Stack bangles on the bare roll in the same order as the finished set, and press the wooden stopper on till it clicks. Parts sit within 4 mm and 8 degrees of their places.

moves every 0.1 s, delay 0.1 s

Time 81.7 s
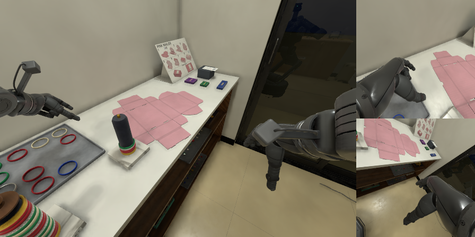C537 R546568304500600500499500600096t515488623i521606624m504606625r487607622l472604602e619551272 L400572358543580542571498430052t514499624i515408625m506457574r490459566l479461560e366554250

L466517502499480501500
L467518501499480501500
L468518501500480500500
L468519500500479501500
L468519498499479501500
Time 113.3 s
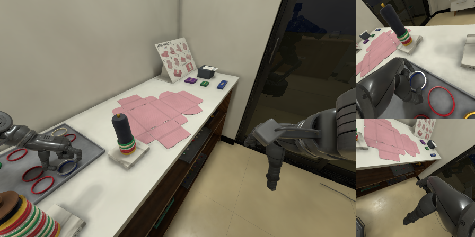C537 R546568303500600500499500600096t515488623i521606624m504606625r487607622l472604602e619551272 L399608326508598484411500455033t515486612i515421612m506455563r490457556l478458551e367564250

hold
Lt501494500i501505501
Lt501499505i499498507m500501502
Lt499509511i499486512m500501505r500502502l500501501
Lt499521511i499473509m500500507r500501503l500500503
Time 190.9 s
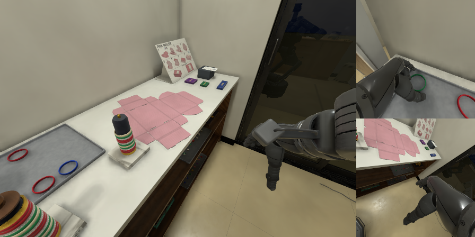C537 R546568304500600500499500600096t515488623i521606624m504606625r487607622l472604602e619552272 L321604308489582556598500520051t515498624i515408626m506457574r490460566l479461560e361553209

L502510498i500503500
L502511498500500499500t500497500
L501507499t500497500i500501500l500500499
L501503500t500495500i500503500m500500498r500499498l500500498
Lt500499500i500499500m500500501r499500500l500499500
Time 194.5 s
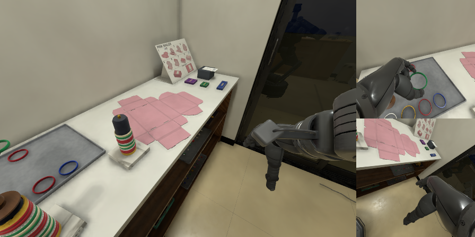C537 R546569304500600500499500600096t515488623i521606624m504606625r487607622l472604602e619552272 L375568315536580547580498440036t515487625i515417626m506457569r490459561l479460555e362554204

L547480518501521499500
L547481520501520499500
L547483521501520500500
L548484522501520500500
L548485523500521499500
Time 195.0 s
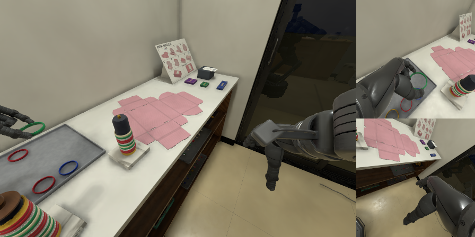C537 R546569304500600500499500600096t515488623i521606624m504606625r487607622l472604602e619552272 L398559324551580532555498416036t515487625i515417626m506457569r490459561l479460555e361551220

L548485523500521499500
L548485523501520499500
L547486522501520499500e511490545
L548487522501520499500
L549488523501520499500
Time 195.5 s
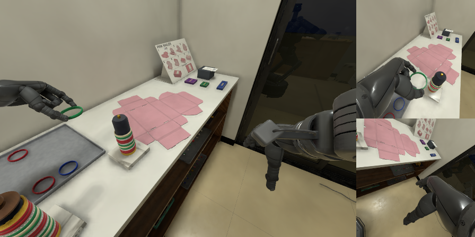C537 R546569304500600500499500600096t515488623i521606624m504606625r487607622l472604602e619552272 L422552335560579512522498402036t515487625i515417626m506457569r490459561l479460555e364548243

L548496522501520500500
L544507519502520500500
L535516514502518499500
L523521508501515499500
L512518504500511499500e506506510
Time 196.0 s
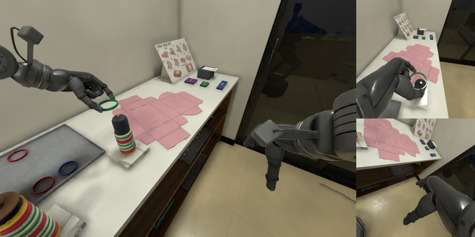C537 R546569304500600500499500600096t515488623i521606624m504606625r487607622l472604602e618552271 L444553345561579492487500401036t515487625i515417626m506457569r490459561l479460555e372547263

L506511501500506499500
L503504500501503500500
L502501499
L501500499500500500500
hold
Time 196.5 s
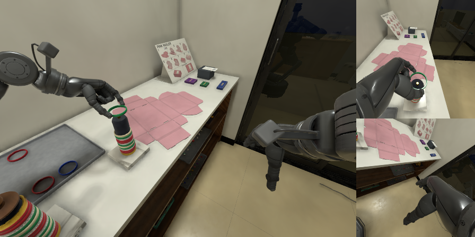C537 R546569304500600500499500600096t515488623i521606624m504606625r487607622l472604602e619552271 L448558346560578485476500403036t515487625i515417626m506457569r490459561l479460555e374549266

L500499499
hold
hold
hold
L499499499
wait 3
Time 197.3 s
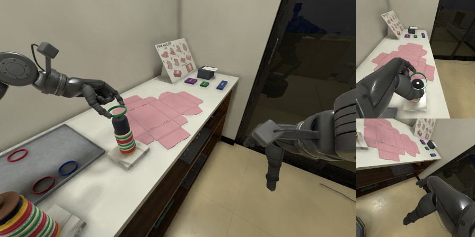C537 R546569304500600500499500600096t515488623i521606624m504606625r487607622l472604602e619552271 L447559346561578485476500403036t515487625i515417626m506457569r490459561l479460555e374549266

L500508498
L500516497
L500521497
L500519499
L500520499
L500522499
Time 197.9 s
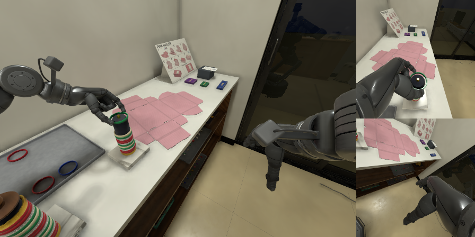C537 R546569304500600500499500600096t515488623i521606624m504606625r487607622l472604602e619552271 L447566346561578485476500403036t515487625i515417626m506457569r490459561l479460555e373552264

L500523499
L500522499
L501516499
L501511499
L500505499
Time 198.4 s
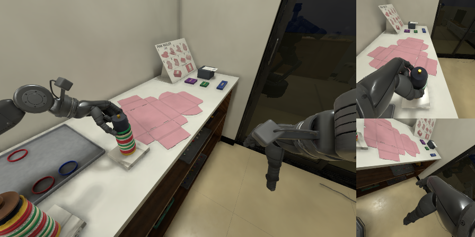C537 R546569304500600500499500600096t515488623i521606624m504606625r487607622l472604602e619552271 L447577346561578485476500403036t515487625i515417626m506457569r490459561l479460555e372556263

hold
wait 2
Lt500497500i500503500
L501499499t500503501i500496501
Lt500511501i500486500m500500502r500500501
Lt499521499i500483499m500500504r500500502l500500502
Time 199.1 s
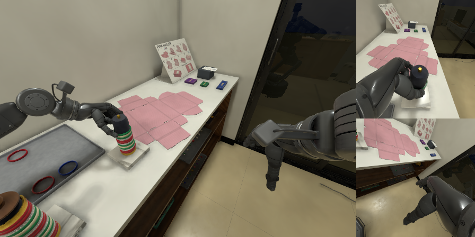C537 R546569304500600500499500600096t515488623i521606624m504606625r487607622l472604602e619552271 L447578346561578485476500403039t516489625i515414626m506457569r490459561l479460555e372556263

Li500483497m500500505r500502503
Lt499514498r500501503
Ll500500502
Lm500500502r500500502
hold
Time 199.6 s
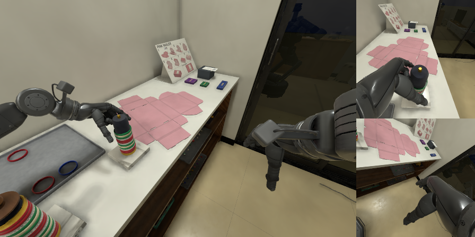C537 R546569304500600500499500600096t515488623i521606624m504606625r487607622l472604602e619552271 L447578346561578485477500403071t515512623i515395624m506457573r491460565l478460558e372556263

Lm500499502l500501501
L501499499t500492502i500508502
L500498499t500487502i500514502m500499501
L500496499t501485500i500516497
L497492500t500489496i500512493
L495487501t500491491
L495477500t500496493i500504492e501490502
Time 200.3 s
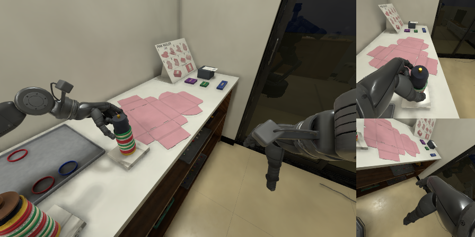C537 R546569304500600500499500600096t515488623i521606624m504606625r487607622l472604602e619552271 L447577346561578485476500403046t515496623i515413622m506456575r491460566l478461559e372556263

L498466500t500498495e502486504
L500452499t500497499i500502500m500500499r499499500e505482508
L499446497500500501500t500495497i500503500m500500497r499499498l501500498e505481507
L489449488500497503500t500499497i500500499m500501500r500499500l501500500
L477463478500495505500
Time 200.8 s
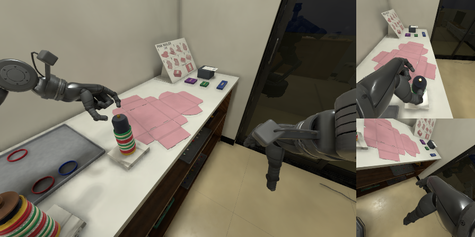C537 R546569303500600500499500600096t515488623i521606624m504606625r487607622l472604602e619551271 L445559346561578485477500403037t515489616i515418616m506456574r490460566l478461559e373549265

L465480467500493506500m500500501r500500501
L458496461500493507500
L455506459500493507500
L455509460499494507500
L457511460499494507500
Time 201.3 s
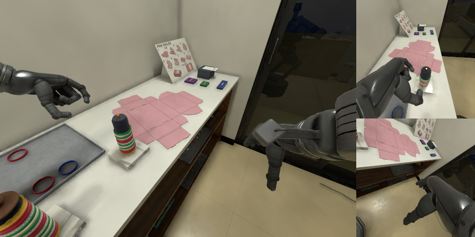C537 R546568303500600500499500600096t515488623i521606624m504606625r487607622l472604602e619551272 L428551331553584492488499401038t515489613i515417614m506456574r490460566l479461559e366547249

L458512460499494507500
L458515460500493507500
L458517461500493507500
L459521462499493507500
L460524463499494507500
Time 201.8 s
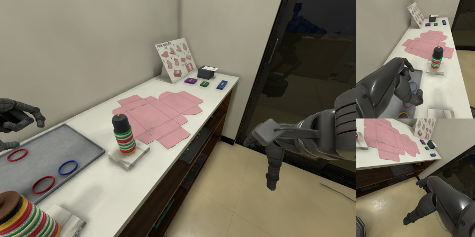C537 R546568304500600500499500600096t515488623i521606624m504606625r487607622l472604602e619552272 L406559312544590498500497400038t515489613i515417614m506456574r490460566l479461559e360550222

L461529464499494507500e506509448
L463531466500494507500e509511450
L466535468500493507500e512510452
L468539469500493507500e515506454
L470543471499493507500
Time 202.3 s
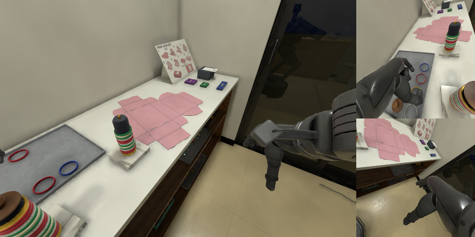C537 R546569304500600500499500600096t515488623i521606624m504606625r487607622l472604602e619552272 L386575295534594502512498401038t515489613i515417614m506456574r490460566l479461559e364556197

L472544474499493507500
L475546477499493507500
L479546479500493507500e515502474
L484538484500494507500e512503480
L489528489500496505500
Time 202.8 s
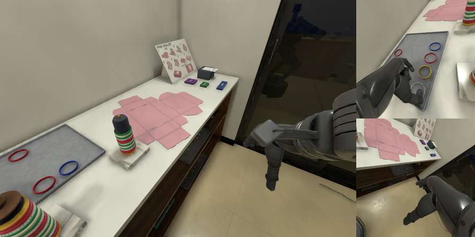C537 R546569304500600500499500600096t515488623i521606624m504606625r487607622l472604602e619552272 L372597282522597504524499403038t515489613i515417614m506456574r490460566l479461559e372556179

L494517494500497503500
L497510497500498502500
hold
hold
hold
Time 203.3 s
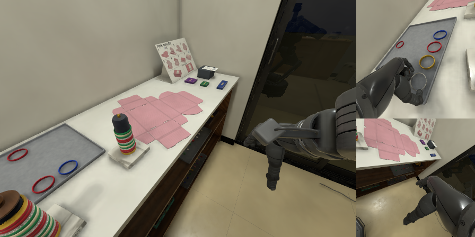C537 R546568304500600500499500600096t515488623i521606624m504606625r487607622l472604602e619551272 L368606279517598505529500404038t515489613i515417614m506456574r490460566l479461559e374556175

hold
hold
L501499501
hold
hold
L501499501
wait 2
L500507500
L499513500
L499513500
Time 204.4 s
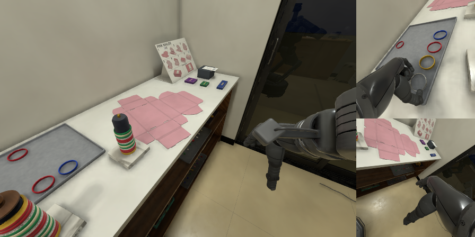C537 R546568304500600500499500600096t515488623i521606624m504606625r487607622l472604602e619551272 L369607279517598505529500404038t515489613i515417614m506456574r490460566l479461559e374556176

L500507501
hold
L501500500
Lt500499500
L500500500
hold
Lt500497500i500504500
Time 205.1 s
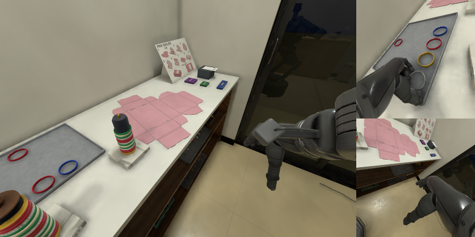C537 R546568304500600500499500600096t515488623i521606624m504606625r487607622l472604602e619552272 L368610279517598505529500404038t515489613i515417614m506456574r490460566l479461559e374556176

L501501500t500494499i501506499m500500498r500500498l500500498
L501502500m500500497r500500497
Lm500500497r500500497l500500497
Lm500500497r500500497
Lm500500497r500500497l500499498
Lm500500497r500499498l500499498
hold
L501500500
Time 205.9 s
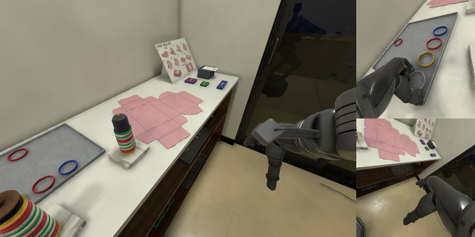C537 R546568304500600500499500600096t515488623i521606624m504606625r487607622l472604602e619552272 L368611279517598505529500404036t515488612i515418613m506456568r490459561l478460555e374556176

L501498500
L501493500
L501487500
L503485504500501500500i500503499r500499499e498502503
L507486511500503500500t500496499i500504499m500500499
L513488520500505500500t500495499i500505499m500500498r500499498l500500499
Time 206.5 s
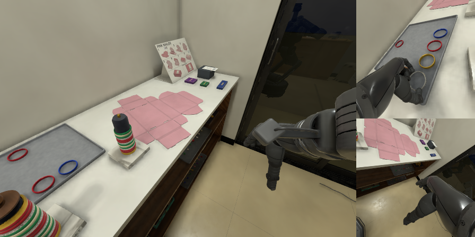C537 R546568304500600500499500600096t515488623i521606624m504606625r487607622l472604602e619552272 L368607279517598505528500404033t515486612i516420613m506456568r490459560l478460554e374556176

L519490529500507500500t500494499i500506499m500499498r500499498l500499498
L524492537500509500500m500499498r500499497
L528494542500509500500m500499498l500499498
L529497543500509500500m500500498e482499547
L529499543500509500500m500500498e485500548
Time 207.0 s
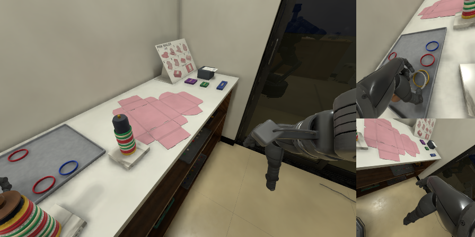C537 R546569304500600500499500600096t515488623i521606624m504606625r487607622l472604602e619552272 L378603294518598503516500401033t515486612i515420613m506455565r490457557l478459552e366555191

L526502538501508500500
L520507528500507501500
L512508517500505501500
L506508507
L502507501
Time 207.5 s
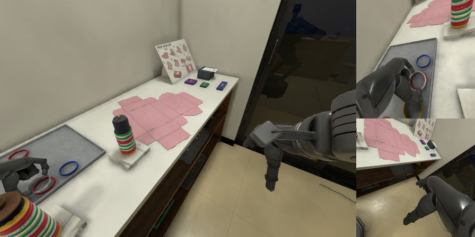C537 R546569304500600500499500600096t515488623i521606624m504606625r487607622l472604602e619552272 L389606311517599500503499400033t515486612i515420613m506455563r490457557l478458551e361554210

L500505499
L500503500501500500500
hold
hold
Li502506499r499500499l500500499
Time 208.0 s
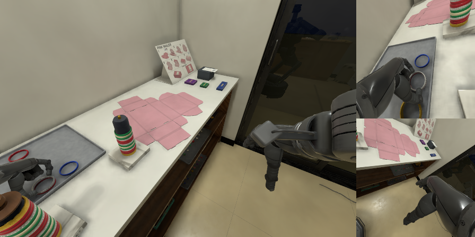C537 R546569304500600500499500600096t515488623i521606624m504606625r487607622l472604602e619552272 L389609312517599501502500400033t515486612i515420613m506455563r490457557l478458551e361554212

Lt500496502i501503503
L501500499t501503508i500493510m500501503r500500501l501500500
Lt500515512i499477510m500501506r500500503l501500501
Lt500524509i500477507m500499508r500503505l501502505
Lt498520503i500488502m500500506r500501504l500501505
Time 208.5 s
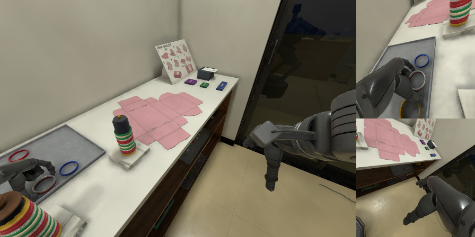C537 R546569304500600500499500600096t515488623i521606624m504606625r487607622l472604602e619552272 L389609311517599500503500400051t516496623i515404624m506456567r490458558l478458552e361554211

Lt501512499i501498500m500500505r500501503l500501504
Lt500505499i500498500m500501504r500500502
Lt501503499r500500502l500500502
Lt501504499r500500502
Lt501500500i500501500r500501504l501501503
